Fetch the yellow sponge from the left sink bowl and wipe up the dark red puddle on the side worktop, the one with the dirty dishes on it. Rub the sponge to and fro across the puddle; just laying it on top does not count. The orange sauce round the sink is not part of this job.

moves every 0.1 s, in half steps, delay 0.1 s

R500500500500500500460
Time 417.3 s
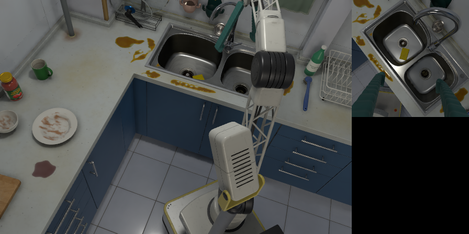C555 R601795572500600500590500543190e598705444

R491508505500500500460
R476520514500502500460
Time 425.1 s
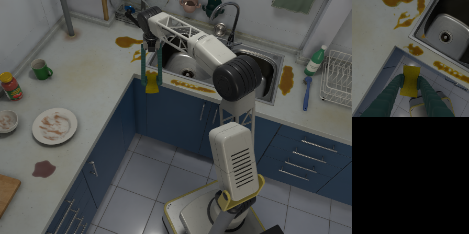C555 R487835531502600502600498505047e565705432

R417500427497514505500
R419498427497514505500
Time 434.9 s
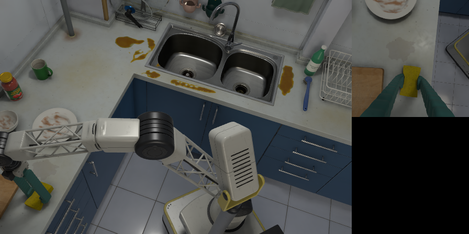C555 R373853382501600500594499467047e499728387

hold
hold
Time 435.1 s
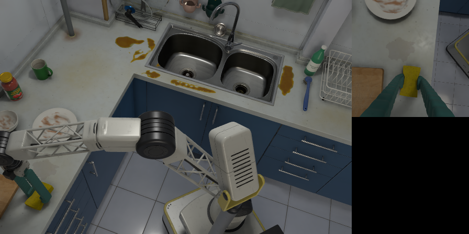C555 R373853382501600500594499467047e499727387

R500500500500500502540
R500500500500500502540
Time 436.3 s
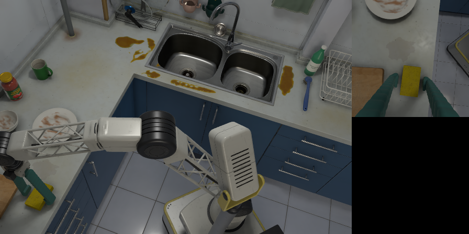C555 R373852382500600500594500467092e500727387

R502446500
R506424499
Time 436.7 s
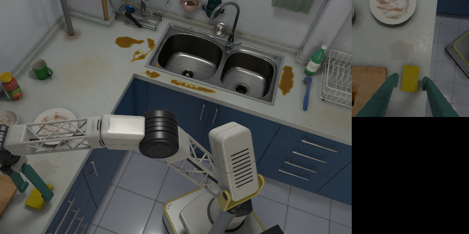C555 R374838382500600500594500467092e503725387

R559420500
R570440498
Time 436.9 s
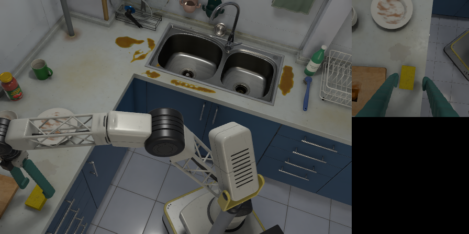C555 R380829382499600500594501467092e510721388

R566458498
R550470499
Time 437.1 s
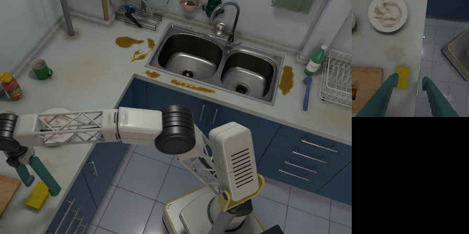C555 R388824382499600500594501467092e517717388

R530484500
R512494500
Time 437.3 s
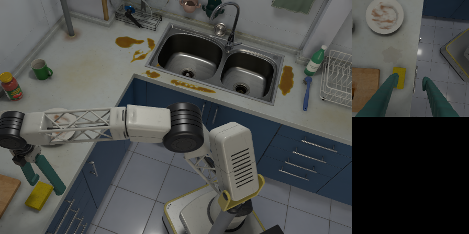C555 R392822382499600500594501467092e521715388

hold
hold
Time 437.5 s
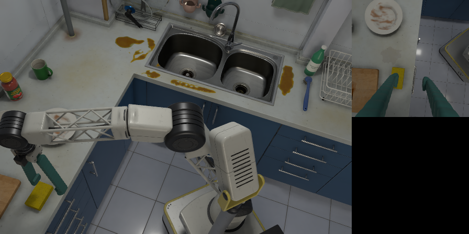C555 R392822382500600500594500467092e521715388

hold
hold
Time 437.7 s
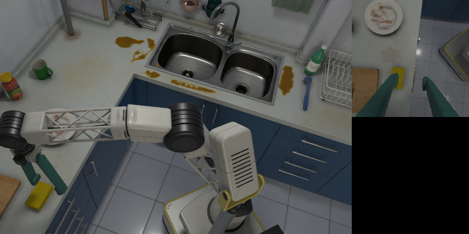C555 R392822382500600500594500467092e520715388

hold
hold
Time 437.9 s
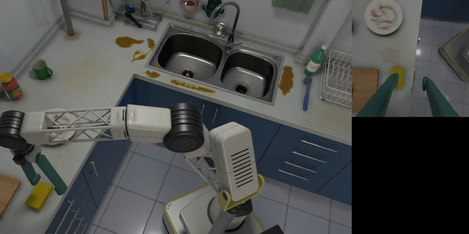C555 R392822382500600500594500467092e520715388

hold
hold
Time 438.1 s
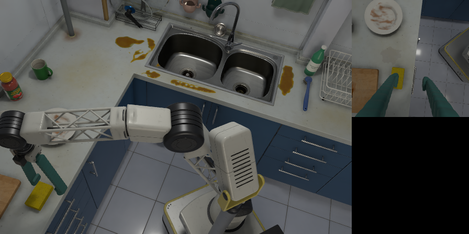C555 R392822382500600500594500467092e520715388

hold
hold
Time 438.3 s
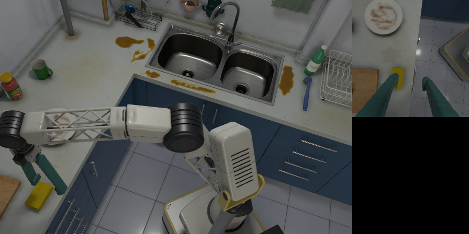C555 R392822382500600500594500467092e520715388

hold
hold
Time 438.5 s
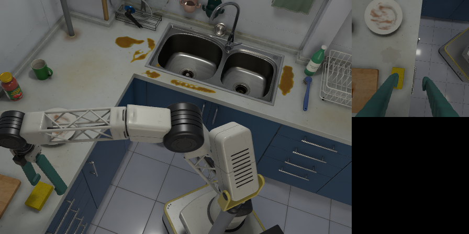C555 R392822382500600500594500467092e520715388

hold
hold
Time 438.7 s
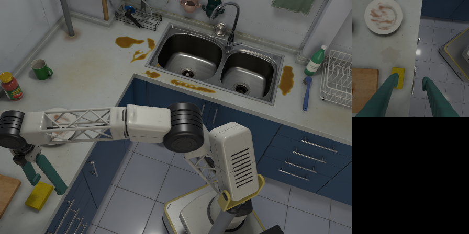C555 R392822382500600500594500467092e520715388

done
